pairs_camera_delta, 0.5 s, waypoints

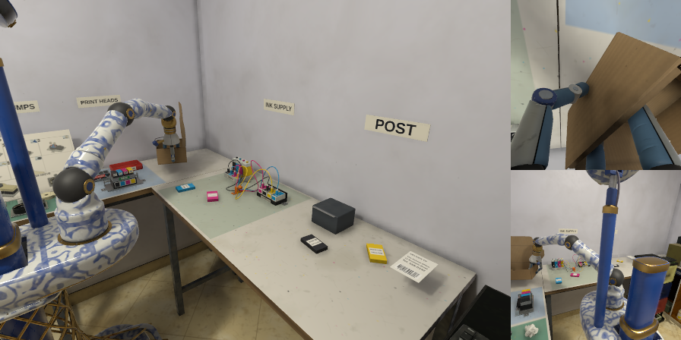R -443 -66 1560, -6 85 52, -31 -51 80, 5, tips 0 -19 146, 7 3 146, -4 2 146. Base. Camera 602, 0 -93 -36

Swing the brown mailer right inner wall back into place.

position x=+5 y=+63 z=-166 rotation rx=+0.1 ry=+11.3 rz=+4.5 grip=-1 thumb thumb_x=+0 thumb_y=+9 thumb_z=-4 index index_x=-14 index_y=-7 index_z=-9 middle middle_x=+14 middle_y=-7 middle_z=-9 | base forward=+0 left=+0 turn_left=+0.0
